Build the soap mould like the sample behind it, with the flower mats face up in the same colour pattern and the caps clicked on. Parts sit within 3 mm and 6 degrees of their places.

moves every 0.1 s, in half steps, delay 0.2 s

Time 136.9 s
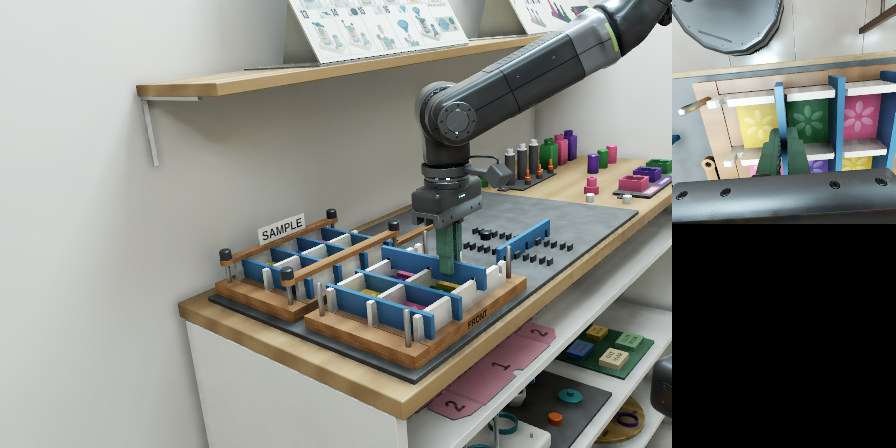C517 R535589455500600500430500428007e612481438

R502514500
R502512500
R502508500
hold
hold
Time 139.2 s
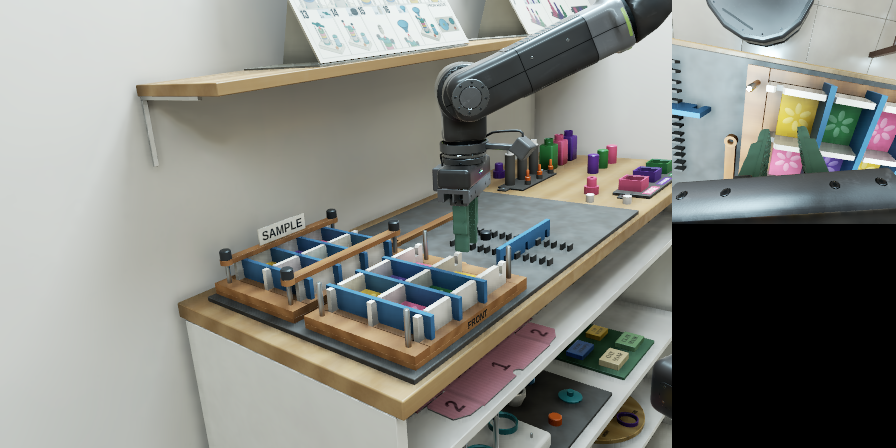C517 R546582467500600500458500409030e622478441

R542500547500462500500
R542502547502462500500
R542504547502462500500
R542504547500464498500
R542504549500464498500
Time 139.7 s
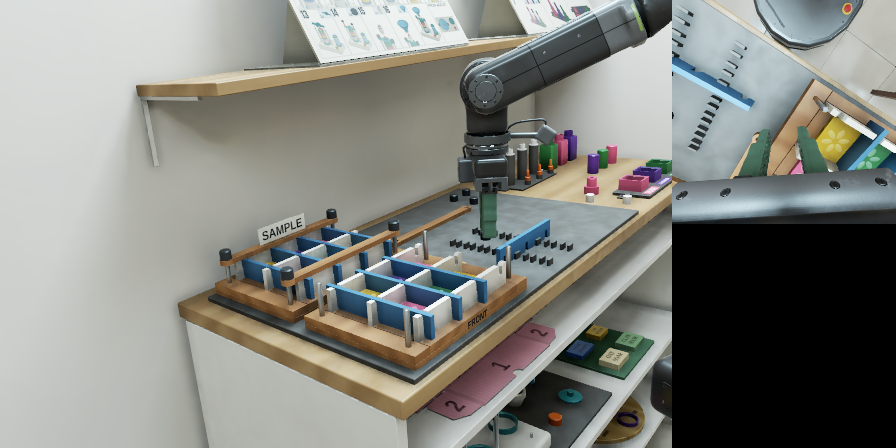C517 R557583480499600500494500400030e628477443

R542506547502462500500
R542506547502462500500
R542506547500462500500
R542508547500462500500
R542508547502462500500
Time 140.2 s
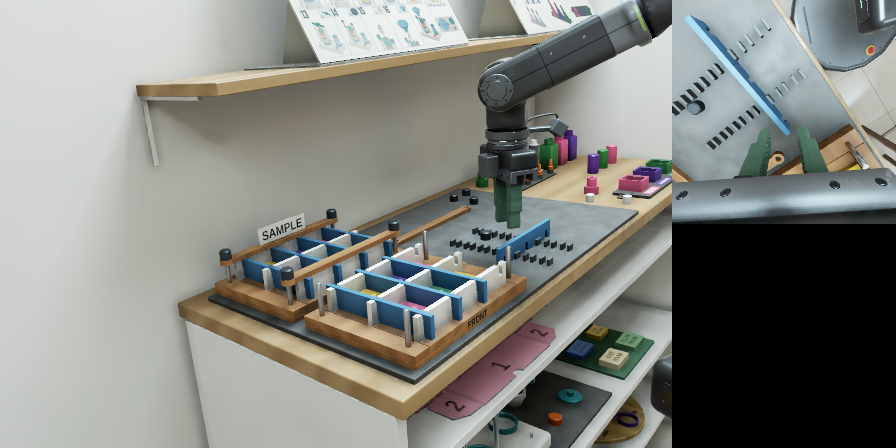C517 R569585494500600499530500404030e631477446

R540508547502462500500
R541508545500462500500
R539508543500464498500
R533506539502470498500
R526504530502476500500
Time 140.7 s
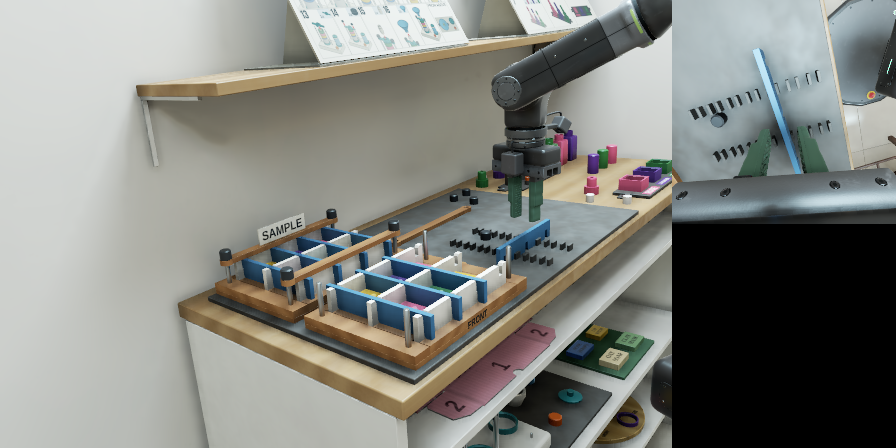C517 R580587506500600499561499421030e632477450

R521502520500484500500
R513502511500490500500
R506500506
hold
hold
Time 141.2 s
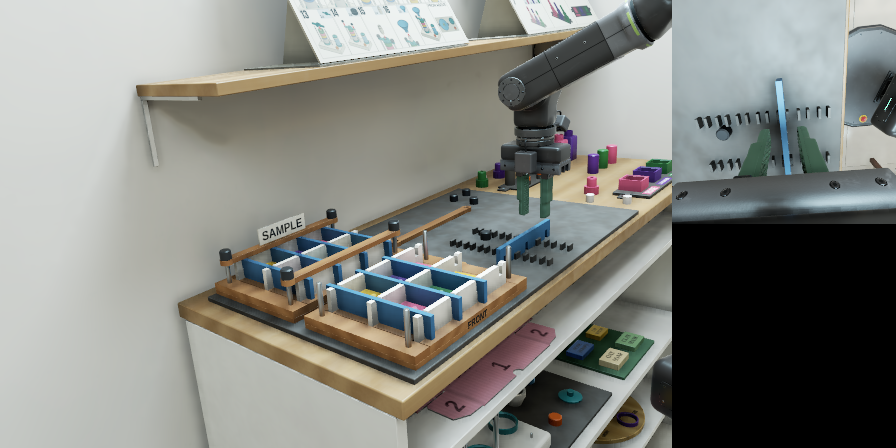C517 R584588512500600500572500431030e632477452

hold
hold
hold
R500500498
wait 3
R502514500
R502528500
R500536500
R500536498
